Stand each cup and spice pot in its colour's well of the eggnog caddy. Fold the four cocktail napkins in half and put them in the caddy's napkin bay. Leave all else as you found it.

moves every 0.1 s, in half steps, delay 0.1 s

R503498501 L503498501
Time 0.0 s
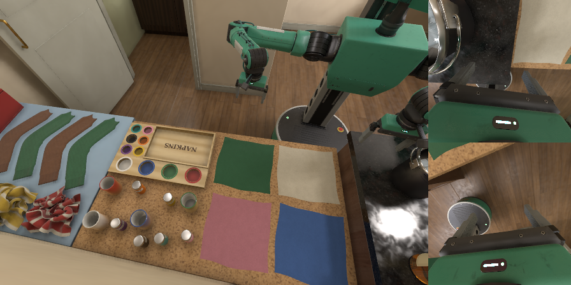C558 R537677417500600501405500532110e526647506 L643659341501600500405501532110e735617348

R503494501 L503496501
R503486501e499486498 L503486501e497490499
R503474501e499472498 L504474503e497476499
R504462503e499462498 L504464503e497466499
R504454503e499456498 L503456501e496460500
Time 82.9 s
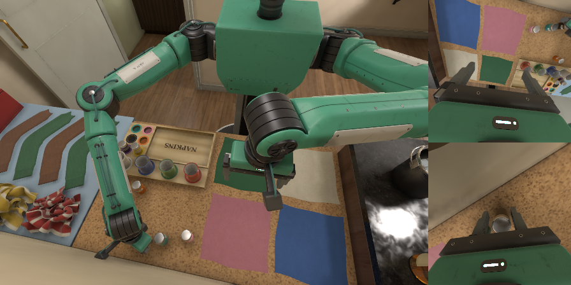C558 R429699265489598482414499551050e408613358 L519614292501600501402501519110e609571312

R502496504500500500496
hold
R503498501500500500496
hold
R501498502500500500496
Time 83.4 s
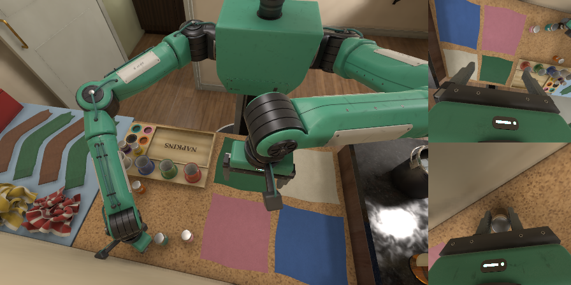C558 R429699265489598482414500551039e408613359 L519614292501600501402501519110e609571312

R501496502
R501496502500500500496
hold
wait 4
R504488503
R504478503e502488499
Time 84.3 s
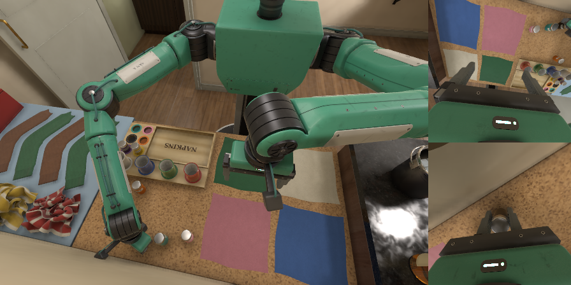C558 R429699265489598482414500551035e408613359 L519614292501600501402501519110e609571312

R503460501e503478496
R503444501
R501426502
R502418504
R502418508
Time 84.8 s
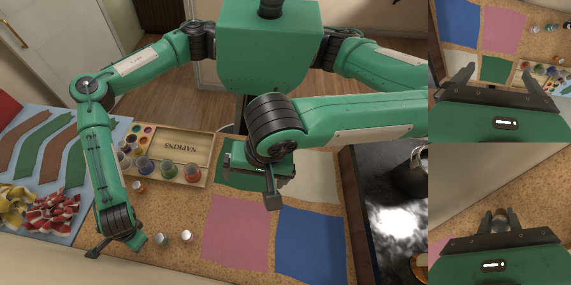C558 R429685264489598482414500551035e406606360 L519614292501600501402501519110e609571312

R499432516e494468510
R494450529
R491466545
R482482564
R479492579
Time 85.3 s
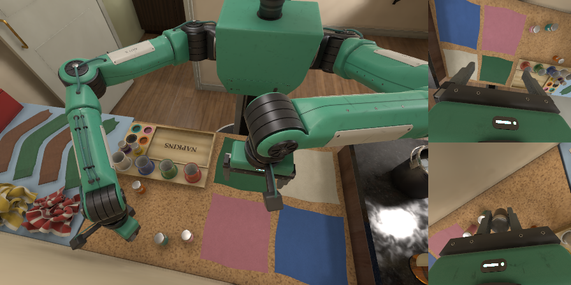C558 R427671270489598482414500551035e401599367 L519614292501600501402501519110e609571312

R476498587e457498567
R477498589e461498570
R476498592e462502576
R477498594e465506579
R476498592e469508582
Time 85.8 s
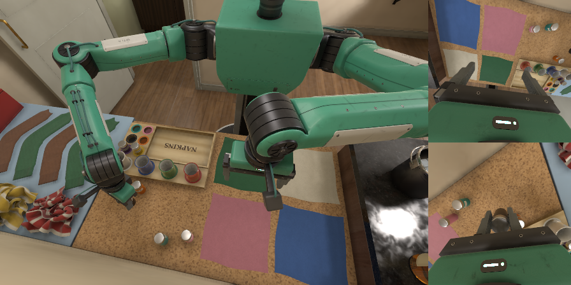C558 R419671296489598482414500551035e389598388 L519614292501600501402501519110e609571312

R476498592e472514585
R474498593e478512587
R476498592501500502500
R476498592
R475496590
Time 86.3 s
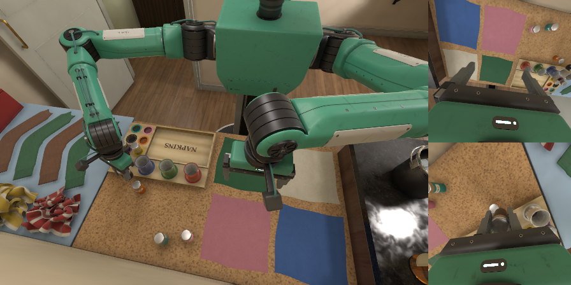C558 R412671322489598482414500551035e381602414 L519614292501600501402501519110e609572312

R474498593
R474498593
R476498592
R476498592
R476498592
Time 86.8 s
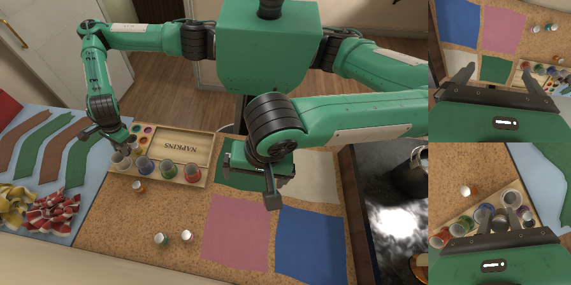C558 R405671347489598482414500551035e381609442 L519614292501600501402501519110e609572312

R476498592
R477498589e536528596
R478500584e539528585
R483506570e537522571
R487514555e531516554
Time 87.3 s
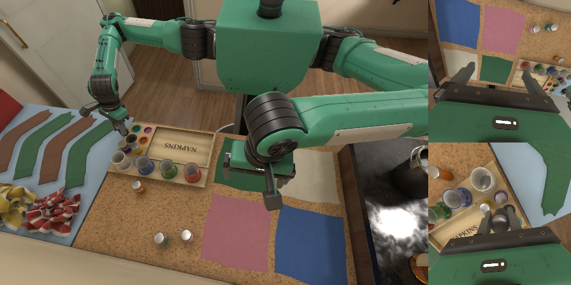C558 R398671370489598481414500551035e390617471 L519614292501600501402501519110e609571312

R491526536e520508532
R494538521e511504517
R498550510
R501554502
R503548501
